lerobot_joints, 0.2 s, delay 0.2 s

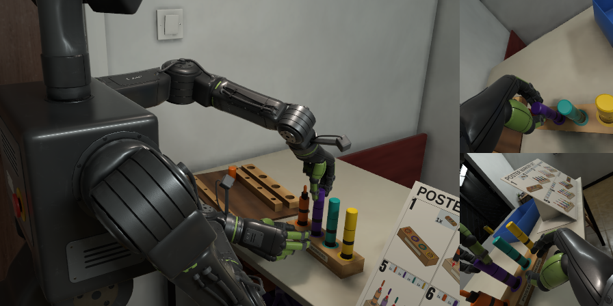R joints 32 -8 -74 76 131 107 -8, 505 35 844, 96 8 -28, 8 -100 0, 33, tips 15 23 124, 24 70 125, 6 71 125, -10 40 66, -22 39 59. L joints 92 18 -102 83 55 -78 94, 597 72 906, 1 -1 -100, -93 -36 -1, 18, tips 14 -30 124, 23 -64 125, 6 -63 125, -10 -43 56, -22 -41 51. Torso joints 392. Base. Camera -148 -699 1405, 50 79 -36, 85 -53 2
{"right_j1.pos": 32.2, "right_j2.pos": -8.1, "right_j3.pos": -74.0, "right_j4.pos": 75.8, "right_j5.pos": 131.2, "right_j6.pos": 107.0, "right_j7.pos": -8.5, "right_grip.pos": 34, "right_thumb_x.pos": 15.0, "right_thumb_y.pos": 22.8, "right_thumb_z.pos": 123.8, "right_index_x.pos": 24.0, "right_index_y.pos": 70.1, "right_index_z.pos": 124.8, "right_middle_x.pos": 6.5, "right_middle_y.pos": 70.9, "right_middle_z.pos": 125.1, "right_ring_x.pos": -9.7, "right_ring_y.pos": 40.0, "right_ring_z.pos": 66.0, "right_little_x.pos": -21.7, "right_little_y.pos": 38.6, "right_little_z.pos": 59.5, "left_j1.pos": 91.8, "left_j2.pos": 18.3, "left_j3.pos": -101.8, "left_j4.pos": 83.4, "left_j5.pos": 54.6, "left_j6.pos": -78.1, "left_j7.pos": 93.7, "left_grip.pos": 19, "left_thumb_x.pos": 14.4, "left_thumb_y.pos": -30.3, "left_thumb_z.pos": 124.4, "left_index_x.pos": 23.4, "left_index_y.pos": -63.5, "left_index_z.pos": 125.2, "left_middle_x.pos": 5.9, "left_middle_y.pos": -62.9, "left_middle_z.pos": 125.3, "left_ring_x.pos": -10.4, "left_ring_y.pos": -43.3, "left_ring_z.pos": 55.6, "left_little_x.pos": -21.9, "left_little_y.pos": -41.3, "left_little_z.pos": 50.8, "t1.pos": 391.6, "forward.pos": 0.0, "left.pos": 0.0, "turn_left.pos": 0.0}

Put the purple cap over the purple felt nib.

{"right_j1.pos": 32.2, "right_j2.pos": -8.1, "right_j3.pos": -73.9, "right_j4.pos": 75.8, "right_j5.pos": 131.2, "right_j6.pos": 107.0, "right_j7.pos": -8.5, "right_grip.pos": 34, "right_thumb_x.pos": 14.9, "right_thumb_y.pos": 22.9, "right_thumb_z.pos": 123.8, "right_index_x.pos": 24.0, "right_index_y.pos": 70.8, "right_index_z.pos": 124.8, "right_middle_x.pos": 6.4, "right_middle_y.pos": 71.2, "right_middle_z.pos": 125.0, "right_ring_x.pos": -9.7, "right_ring_y.pos": 40.3, "right_ring_z.pos": 65.4, "right_little_x.pos": -21.6, "right_little_y.pos": 38.6, "right_little_z.pos": 59.5, "left_j1.pos": 91.8, "left_j2.pos": 18.4, "left_j3.pos": -101.8, "left_j4.pos": 83.4, "left_j5.pos": 54.4, "left_j6.pos": -78.1, "left_j7.pos": 93.8, "left_grip.pos": 31, "left_thumb_x.pos": 14.8, "left_thumb_y.pos": -22.4, "left_thumb_z.pos": 124.8, "left_index_x.pos": 23.7, "left_index_y.pos": -70.9, "left_index_z.pos": 125.5, "left_middle_x.pos": 5.9, "left_middle_y.pos": -70.3, "left_middle_z.pos": 125.5, "left_ring_x.pos": -10.5, "left_ring_y.pos": -42.5, "left_ring_z.pos": 57.5, "left_little_x.pos": -21.6, "left_little_y.pos": -41.3, "left_little_z.pos": 52.3, "t1.pos": 391.6, "forward.pos": 0.2, "left.pos": 0.0, "turn_left.pos": 0.0}
